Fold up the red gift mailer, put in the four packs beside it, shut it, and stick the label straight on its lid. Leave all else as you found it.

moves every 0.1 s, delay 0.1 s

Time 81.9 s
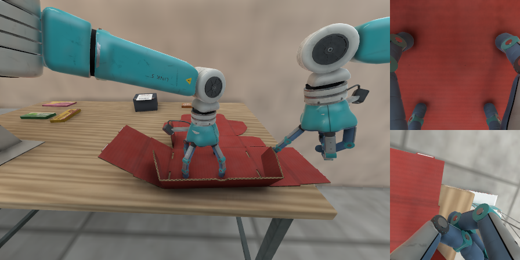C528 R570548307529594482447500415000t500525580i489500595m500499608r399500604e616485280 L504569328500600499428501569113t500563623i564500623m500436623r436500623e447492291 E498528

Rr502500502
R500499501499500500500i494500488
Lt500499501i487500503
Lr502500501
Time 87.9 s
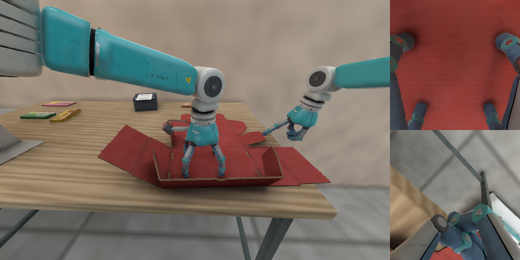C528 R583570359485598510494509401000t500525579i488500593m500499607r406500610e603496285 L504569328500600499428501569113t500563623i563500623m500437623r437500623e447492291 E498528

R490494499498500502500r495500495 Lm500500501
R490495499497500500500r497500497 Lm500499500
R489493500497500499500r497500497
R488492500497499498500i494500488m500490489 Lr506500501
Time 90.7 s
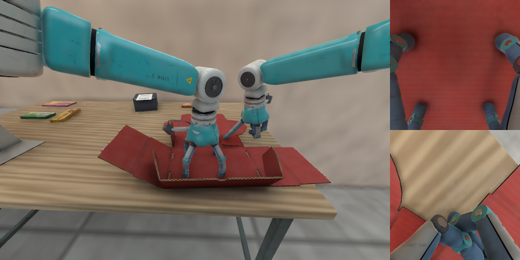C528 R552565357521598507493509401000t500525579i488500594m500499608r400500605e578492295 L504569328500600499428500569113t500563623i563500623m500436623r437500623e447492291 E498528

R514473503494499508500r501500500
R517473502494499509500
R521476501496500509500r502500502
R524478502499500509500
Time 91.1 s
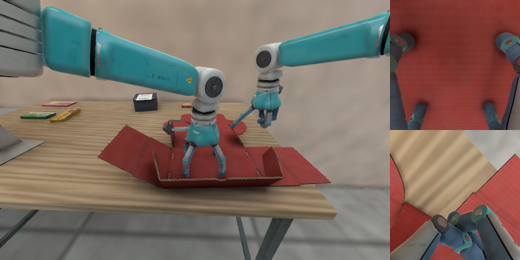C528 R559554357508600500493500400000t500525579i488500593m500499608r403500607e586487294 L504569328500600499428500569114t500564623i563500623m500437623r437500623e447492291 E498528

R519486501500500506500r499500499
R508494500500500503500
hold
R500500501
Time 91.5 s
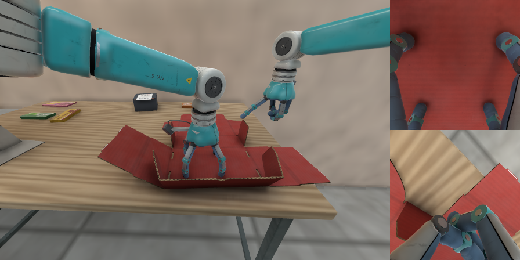C528 R563551357502600500493500400000t500525579i488500593m500499608r403500607e592485293 L504569328500600499428500569114t500564623i563500623m500437623r437500623e447492291 E498528

hold
hold
hold
R518494494499500496500
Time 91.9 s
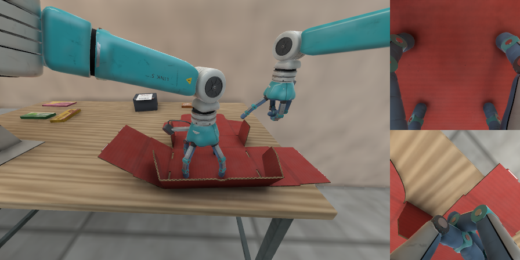C528 R563551357502600500493500400000t500525579i488500594m500499608r403500607e592485293 L504569328500600499428500569114t500564623i563500623m500437623r437500623e447492291 E498528

R536488487499501492500e529487490
R545486483500502490500
R544487482499501491500 Lt500499500
R543496481499501494500 Lr506500501
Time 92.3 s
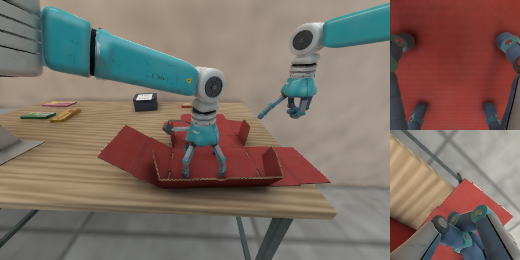C528 R581545350515599499492500400000t500525579i488500594m500499608r403500607e605480288 L504569328500600499428500569114t500564623i563500623m500437623r437500623e447492291 E498528

R543505479
R541513477
R539517477500500502500
R538520477500500503500
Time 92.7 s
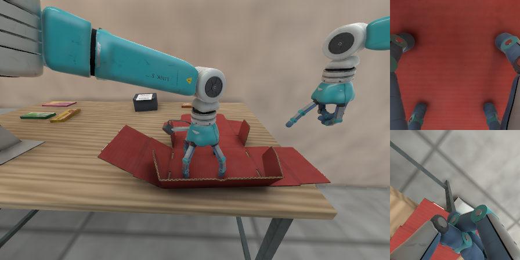C528 R598550340516599499491500400000t500525579i488500594m500499608r403500607e620480277 L504569328500600499428501569113t500563623i563500623m500437623r437500623e447492291 E498528

R537522477500500503500
R532528479500500504500e520504478 Lr506500502
R526535483500500505500 Lm500500501
R518542488500500505500
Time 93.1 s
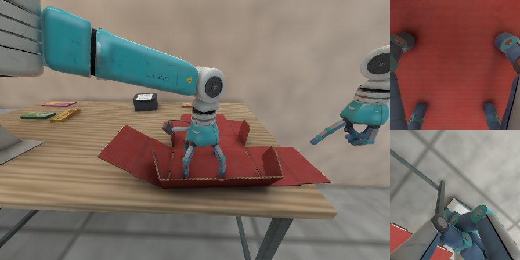C528 R612562331510599499491500400000t500525579i488500593m500499608r403500607e628483268 L504569328500600499428501569113t500563623i563500623m500437623r437500623e447492291 E498528

R511544491500500505500
R501537495500500504500
R493526499501500503500
R481513501501499503500
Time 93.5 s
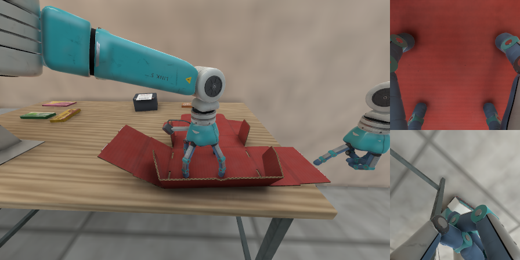C528 R613578328504600499491500400000t500525579i488500593m500499608r403500607e627491266 L504569328500600499428501569113t500563623i563500623m500437623r437500623e447492291 E498528

R474503500
R480491500500500502500 Li487500503
R492482500500500503500
R496478500500500504500r497500497
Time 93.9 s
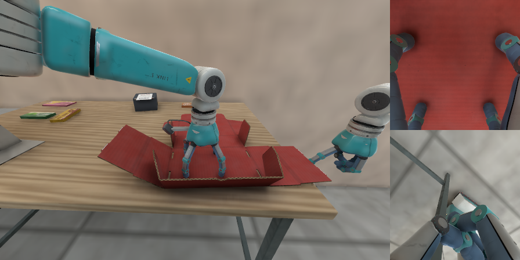C528 R605576328500600500491500400000t500525579i488500594m500499608r405500609e627490267 L504569328500600499428501569113t500563623i563500623m500437624r437500623e447492291 E498528

R495479500500500504500r495500495
R494479501500500505500
R492478501500500507500r496500496 Lm500500499
R490477500500500506500
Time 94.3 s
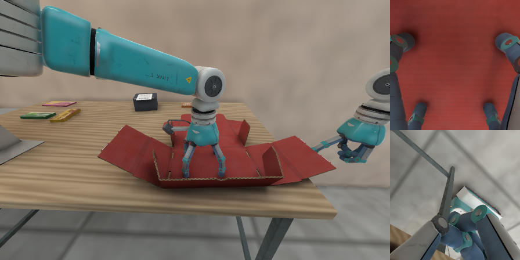C528 R603567328493600500491500400000t500525579i488500594m500499608r404500608e630487265 L504569328500600499428501569113t500563623i563500623m500437623r437500623e447492291 E498528

R487476500500500505500e504487497
R482473500e502485500
R476470500
R471471499 Lr505500501
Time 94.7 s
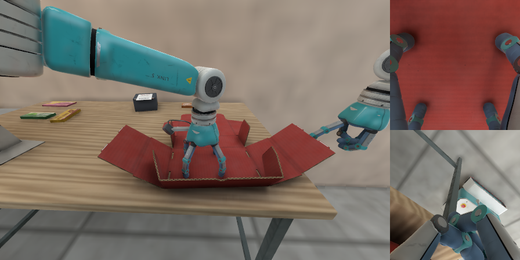C528 R595556328488599501491500400000t500525579i488500594m500499608r404500608e631481265 L504569328500600499428500569113t500563623i563500623m500437623r437500623e447492291 E498528

R468473499
R465478500
R463482500
R460487499
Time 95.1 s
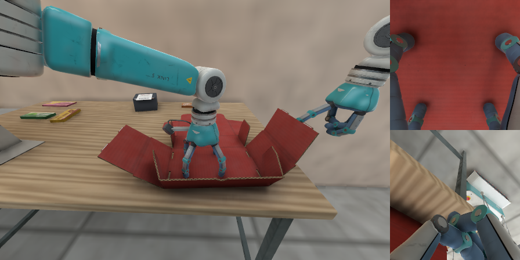C528 R580546328488599501491500400000t500525579i487500593m500499608r404500608e628478269 L504569328500600499428500569113t500563623i563500623m500437623r437500623e447492291 E498528

R462490499
R476495500 Lr505500502
hold
Li486500502
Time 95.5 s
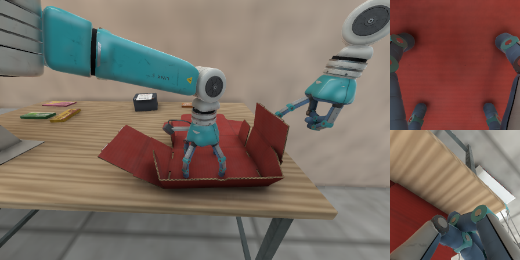C528 R570543327488599501491500400000t500525579i487500593m500499608r404500608e624479274 L504569328500600499428500569113t500563623i563500623m500437623r437500623e447492291 E498528

hold
hold
R500489500t500486525i512500515m500515511r544500519
R500478500t500457542i533500527m500526515r590500505
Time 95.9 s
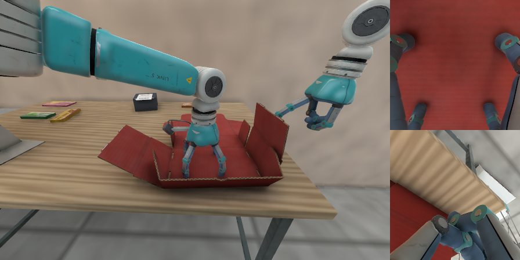C528 R570542327488599501491499400000t500524581i488500596m500500609r409500612e624478273 L504569328500600499428500569113t500563623i563500623m500437623r437500623e447492291 E498528

R500473501t500458540i535500526m500525514r593500495e502484499 Li487500503
R498475503500501500500t500460528i528500515r569500478
R488483513500508500500r518500493
R478492524500515498500t500490503r486500509
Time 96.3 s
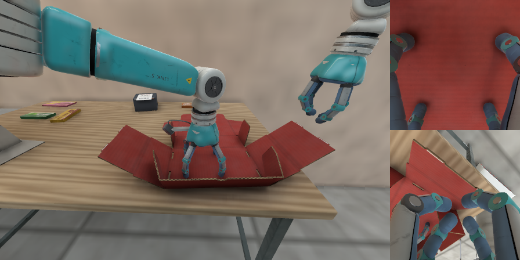C528 R568532329488599502486500401031t500480622i523500622m500524623r501500609e622473275 L504569328500600499428500569113t500563623i563500623m500437623r437500623e447492291 E498528

R473496530500518497500r476500514
R473496530500519498500r480500510
R473497530500520498500t500498501r488500504
R473497530501519497500
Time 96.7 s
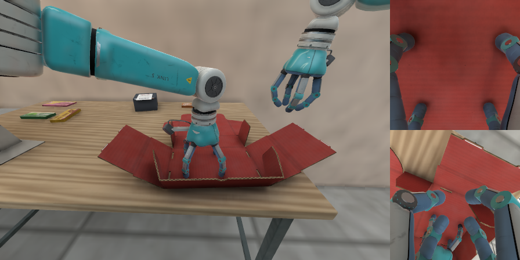C528 R557531342493600504459501409036t500476623i525500623m500525623r477500623e608474286 L504569328500600499428500569113t500563623i563500623m500437623r437500623e447492291 E498528

R472496530501519497500
R473498529500519498500r499500500
R476505526500517498500 Lr505500501
R480515523501514498500
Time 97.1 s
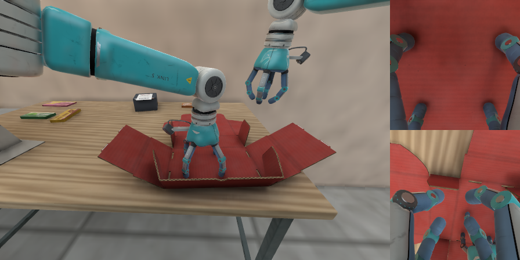C528 R546531354498600505436503423037t500474623i525500623m500525623r475500623e591475294 L504569328500600499428500569113t500563623i563500623m500437623r437500623e447492291 E498528

R488532516501508499500
R496544509
R501532503
R501511501
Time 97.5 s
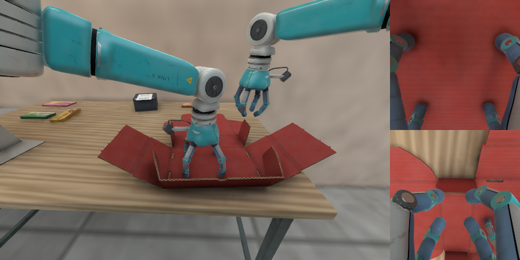C528 R543545359500600506431504428037t500474623i525500623m500525623r475500623e582482296 L504569328500600499428500569113t500563623i564500623m500437623r437500623e447492291 E498528

hold
hold
R498502501t500506500i496500500m500495500r505500500 L499511498
R496505502
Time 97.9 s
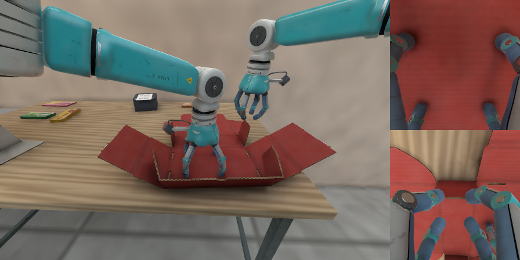C528 R542546359500600506431504428035t500476624i524500623m500524623r475500623e582483296 L504569328500600499428500569113t500563623i563500623m500437623r437500623e447492291 E498528

R497513502t500506500i496500500m500494500r505500500
R500519502t500506500i495500500m500494500r505500500e493507501 Lr505500502
R501523502t500506500m500494500r505500500
R500521502t500506500i495500500m500494500r505500500
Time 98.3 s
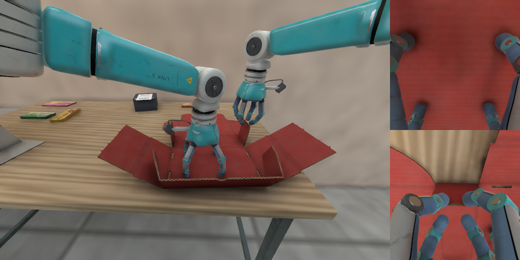C528 R542553360500600506431504428020t500484624i519500623m500517624r481500623e579486296 L504569328500600499428500569113t500563623i563500623m500437623r437500623e447492291 E498528

R500513501t500506500i495500500m500494500r505500500
R500504501t500506500i495500500m500494500r505500500
Rt500506500i495500500m500494500r505500500 Li487500502
Rt500506499i495500500m500494499r505500500
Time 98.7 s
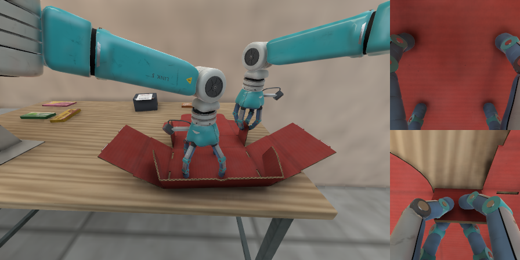C528 R542557360500600506431504428008t500490624i514500623m500511624r487500623e578488296 L504569328500600499428500569113t500563623i563500623m500437623r437500623e447492291 E498528

Rt500501499i495500500m500497499r506500500
R500499499i495500500m500499499r506500500
R500496493504500500500i495500500r501500499
R501493487510500500500t500503499i498500499m500497499r503500498
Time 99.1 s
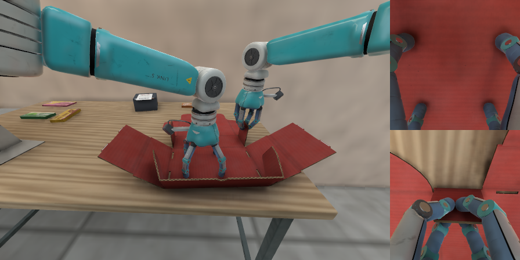C528 R542556359500600509431506428007t500490624i510500624m500510624r490500625e581487295 L504569328500600499428500569113t500563623i563500623m500437623r437500623e447492291 E498528

R501493482514500500500t500507496i493500495m500490495r510500494 Li487500503
R500495480517500500500t500511495i487500492m500484492r516500491
R500497479516500501500t500513493i484500490m500482489r519500489 Lm500500501
R500499478514500501500t500512493r517500490
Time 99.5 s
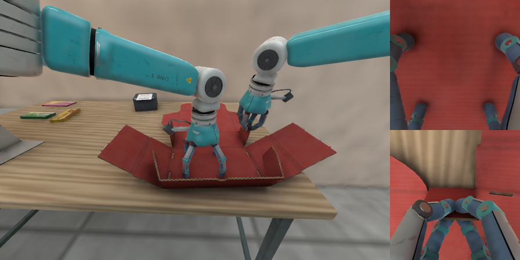C528 R542554351500595532431523432003t500492623i508500623m500508623r492500623e597486291 L504569328500600499428500570113t500563623i564500623m500437623r437500623e447492291 E498528

R499501478510500501500m500484490
R499503478506500500500 Li486500503
R500506479503500500500
R500509480
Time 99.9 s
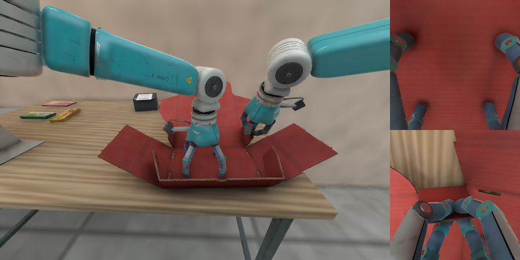C528 R542554343499590544430531435002t500492623i508500623m500508623r492500623e604487287 L505569327500600499429501570113t500563623i564500623m500436623r437500623e447492291 E498528

R500512481
R501515482497499499500
R501517484496499499500 Lr504500501
R501518487 Lt500501500i486500503m500501500
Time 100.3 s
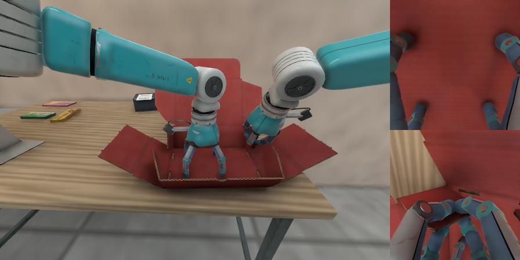C528 R542559337499590543431530435002t500493622i508500622m500508623r492500622e606489286 L504569328500600499429501570113t500563623i564500623m500436623r437500623e447492291 E498528

R500513492497500500500
hold
hold
R501507498t500512493i483500489m500481488r517500490 Lt500499500m500501500
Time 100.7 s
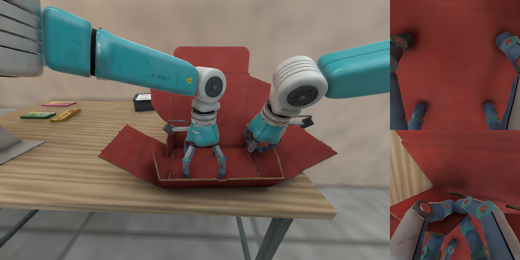C528 R542561335499591542430529434002t500493622i508500622m500508623r492500622e606491285 L504569328500600499429501570114t500564623i563500623m500436623r437500623e447492291 E498528

R501509497t500514491i480500486m500478485r520500487
R501510496498501499500
R500510496
hold
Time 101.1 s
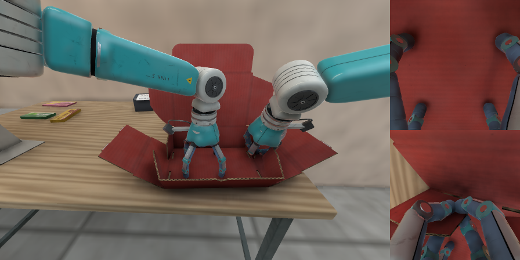C528 R542563333499591542430529435001t500493622i508500622m500508623r493500622e606492285 L504569328500600499429501570113t500563623i563500623m500436623r436500623e447492291 E498528

R501506498
hold
hold
L499489499t500496500i489500501m500505500r507500500
L499467499t500488500i486500500m500513500r513500500
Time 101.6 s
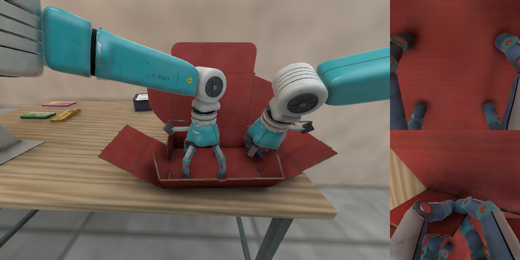C528 R542563333499591542430529435001t500493622i508500622m500508623r493500622e606492285 L504569327500600499428501570113t500563623i561500624m500437623r437500623e446491291 E498528

L500450500r511500500
L499447498t500492500i491500499m500512500r512500500
L493450498500501498500t500495500i489500499m500512500r512500500
L484456499500501495500t500495500i489500500m500512500r512500500
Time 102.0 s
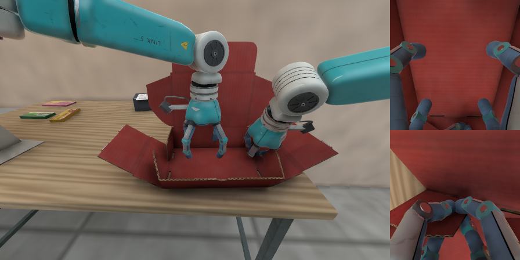C528 R542563333499591541430529435001t500493622i508500622m500508623r493500622e606492284 L504549327500600500428500570088t500551623i547500623m500450623r451500623e439479295 E498528

Ri479500485m500478484 L469471500500500489500t500494500i495500500m500506500r505500500
L456485500500500484500t500492500i496500500m500505500r505500500
R500504499 L449493500500500482500t500492500m500504500
L448494500500500482500t500499499i494500499m500506499r507500499
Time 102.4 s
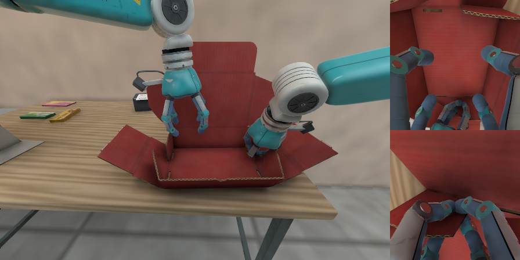C528 R542563332499591541430529435001t500493622i508500622m500508623r493500622e606492284 L489539327519598500430513570071t500544623i539500623m500459623r460500623e411477294 E498528

L449495500500500482500t500495499i488500498m500514498r513500498
L449495500500500481500t500498500i498500500m500502500r502500500
L448495500500500481500t500492499i495500499m500506499r506500499
L448495500501501482500t500498501i506500501m500494501r494500501
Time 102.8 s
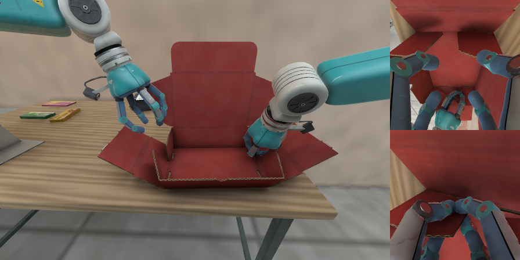C528 R542563332499591541430529435001t500493622i507500622m500508623r493500622e606492284 L468536328545589500436532570058t500539623i532500622m500467622r467500623e384483281 E498528

L449495500501501482500
L450498500500500482500
L455510500500500486500t500501500
L463524500501500491500
